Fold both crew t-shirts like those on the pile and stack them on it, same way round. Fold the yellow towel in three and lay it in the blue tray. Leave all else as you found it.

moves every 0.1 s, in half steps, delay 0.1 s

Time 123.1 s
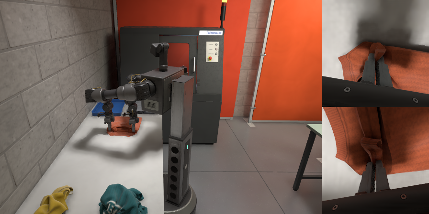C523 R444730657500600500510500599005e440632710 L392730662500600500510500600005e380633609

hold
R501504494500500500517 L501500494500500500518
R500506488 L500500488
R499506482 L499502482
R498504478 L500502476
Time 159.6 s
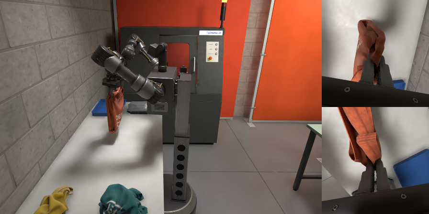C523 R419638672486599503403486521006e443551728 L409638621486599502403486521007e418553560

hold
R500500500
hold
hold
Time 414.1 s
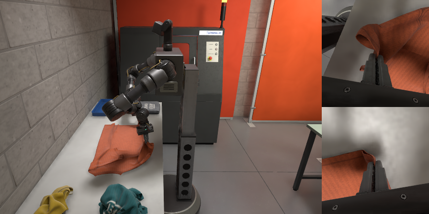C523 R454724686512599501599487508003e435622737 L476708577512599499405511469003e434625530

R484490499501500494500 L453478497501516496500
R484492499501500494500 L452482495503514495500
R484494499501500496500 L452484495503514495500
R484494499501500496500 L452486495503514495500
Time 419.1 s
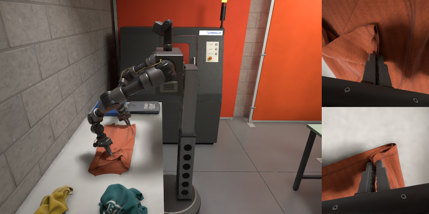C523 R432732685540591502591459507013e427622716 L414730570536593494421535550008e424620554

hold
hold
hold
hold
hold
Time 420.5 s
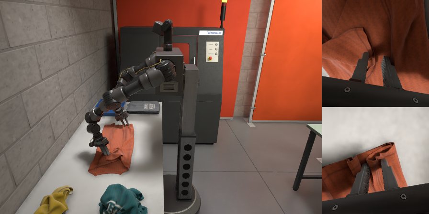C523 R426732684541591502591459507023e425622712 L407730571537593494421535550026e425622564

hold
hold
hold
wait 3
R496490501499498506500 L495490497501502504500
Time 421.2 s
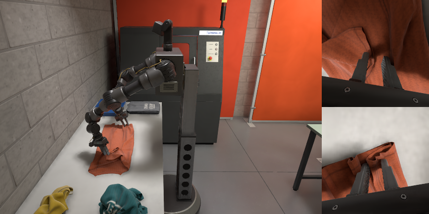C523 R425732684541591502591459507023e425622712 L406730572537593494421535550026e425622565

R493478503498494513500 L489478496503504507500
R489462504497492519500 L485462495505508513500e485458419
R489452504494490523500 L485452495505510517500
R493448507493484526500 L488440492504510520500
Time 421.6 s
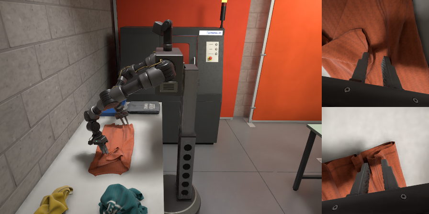C523 R424727685532595503594467511023e425618717 L404726571531595494421529554026e423618557

R498446511493476526500e499450557 L494434491500508520500
R504450511495472525500 L502434491497508517500
R510452512494472523500 L508436488495510515500
R517458513494474522500 L512440488495510515500
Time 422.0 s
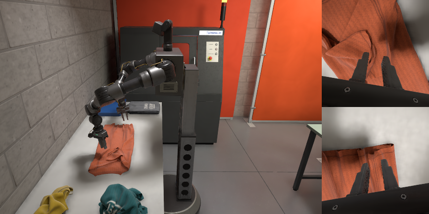C523 R424717687515599502595485526023e425609729 L403714569518598492421519558026e422607541

R519462515496474521500 L516444489495508515500
R521472514497480517500 L517454493496506511500
R518480511496484513500 L517466495497504507500
L509480496499502504500
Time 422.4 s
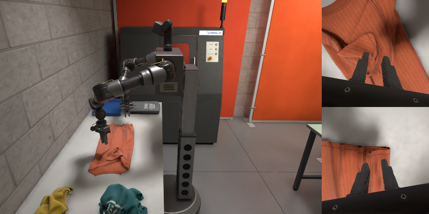C523 R427710689502600501591498541023e427604737 L406703567508599488423514562026e422600532

R504498501498496502500
hold
hold
hold
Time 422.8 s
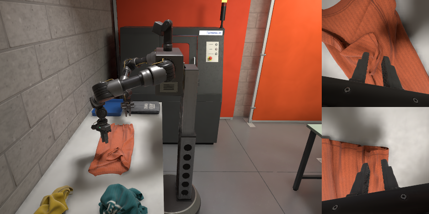C523 R428710690500600500590500544023e428604740 L407702567507599488423513562026e422598530

L504510497500494502514
L507520493503486504500
L510532488505476505500
L510542486507470505500
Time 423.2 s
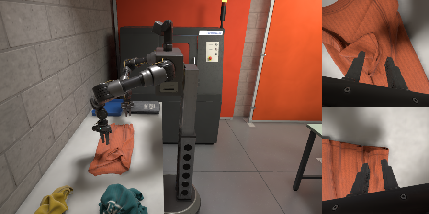C523 R428710690500600500590500544023e428604740 L408704566506599489419511558040e423599529

L509550484509464506500
L510554486510460508500
L510556488510458510500
L507556493508460509500
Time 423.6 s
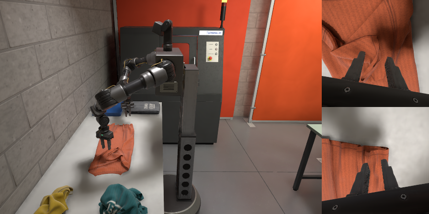C523 R428710690500600500590500544023e428604740 L409714563504600496407505537040e428606523

L505556493505468507500e521536492
L504556497503476504500
L504554497500482502500
L504552499500486500500
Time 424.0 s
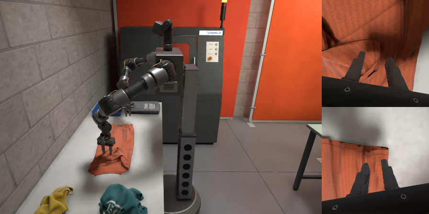C523 R428710690500600500590500544023e428604740 L410725562501600500402501518040e432614521

L502542500
L500532498
hold
L500506500
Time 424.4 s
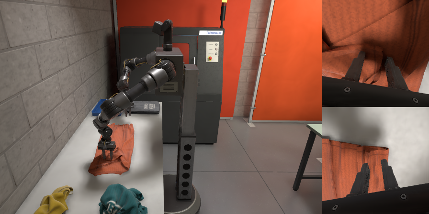C523 R428710690500600500590500544023e428604740 L410732562501600500401501513040e434620524

hold
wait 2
L504500499500500500490
L506500501500500500490
L508500500500500500490
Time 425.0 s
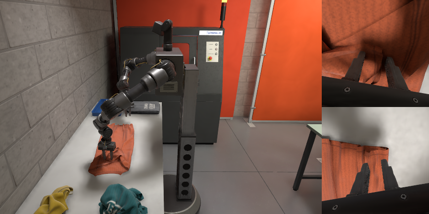C523 R428710690500600500590500544023e428604740 L411732562500600500401501513038e434620524

L508500500500500500490
L506500501500500500490
L502502500500500500490
L500502500500500500490
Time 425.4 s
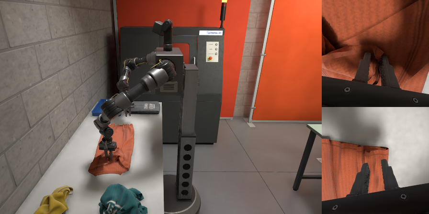C523 R428710690500600500590500544023e428604740 L412732562501600500401501513013e434620524

L500500500500500500495
L500500500500500500495
hold
hold
hold
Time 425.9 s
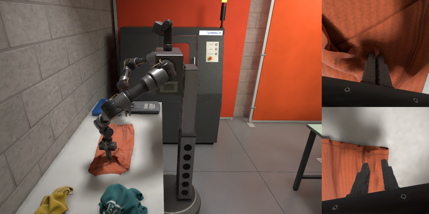C523 R428710690500600500590500544023e428604740 L412732562501600500401501513004e434620524

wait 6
L498494500500502498500
L496486503501506494500
L493478503500510488500
L489476506499514484500
L485480507498518480500
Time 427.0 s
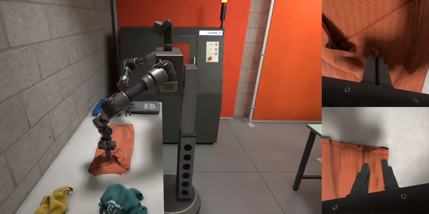C523 R428710690500600500590500544023e428604740 L412730562504600500401504517004e433619525

L485488505498522478500
L483494505495524474500
L481498506495526474500
L479500508495526474500
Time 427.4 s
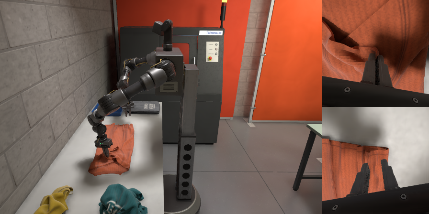C523 R428710690500600500590500544023e428604740 L409728563518598496406518530004e428617535

L479504506496526476500
L483506505496522478500
L485504505497516484500
L489500504
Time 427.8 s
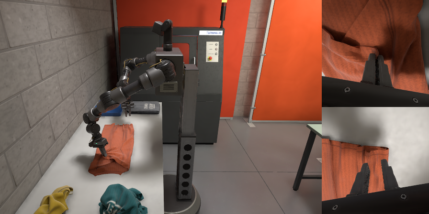C523 R428710690500600500590500544023e428604740 L405728564533594490417534544004e424620557

hold
L500500498498502500500
hold
L500500500
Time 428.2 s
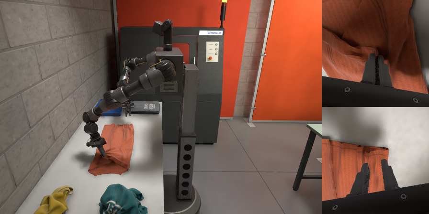C523 R428710690500600500590500544023e428604740 L403728565535593488419537546004e426623566

hold
hold
L499502494
L496504489
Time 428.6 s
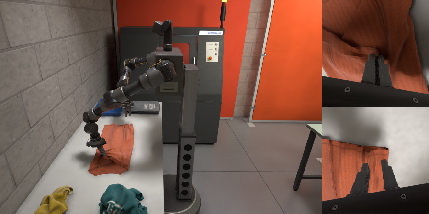C523 R428710690500600500590500544023e428604740 L403728565535593487420537547004e426623566

L495506487
L493504487
hold
hold
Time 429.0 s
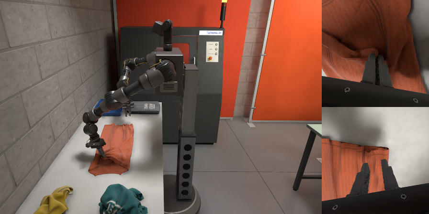C523 R428710690500600500590500544023e428604740 L403729563535593488420537547004e427625568

L500500500
hold
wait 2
L500500500500498500525
hold
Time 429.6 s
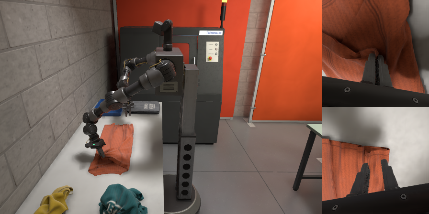C523 R428710690500600500590500544023e428604740 L402729563535593487420537547004e427625568

L500500498
hold
L500502498
hold
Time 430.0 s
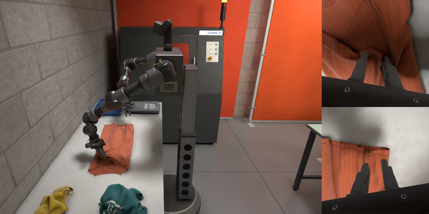C523 R428710690500600500590500544023e428604740 L402729562535593488419537546029e427626569

hold
hold
hold
L494500501503502506500e490486469
L487498505504502511500e486478450
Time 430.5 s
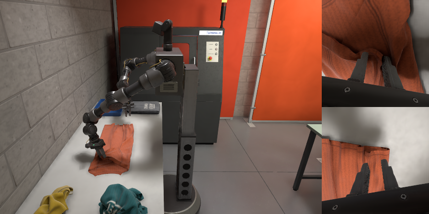C523 R428710690500600500590500544023e428604740 L402730562535593488419537546029e427626569

L479496506507502515500e485474440
L477496508507502515500e490480447
L477498506507502515500
L477498508505502515500
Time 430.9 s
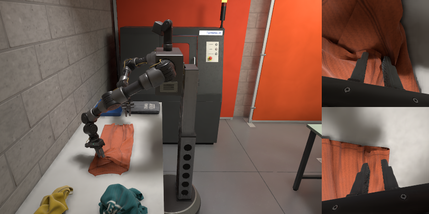C523 R428710690500600500590500544023e428604740 L399729563528596490417529548029e425622560

hold
L494498503
hold
L500500500502500500500
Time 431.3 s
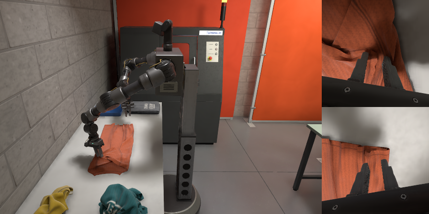C523 R428710690500600500590500544023e428604740 L396729564521597492416522550029e424620554

hold
hold
R503492493502492500520 L498492500500502502516
R503484485502484500500 L496482503503506504500
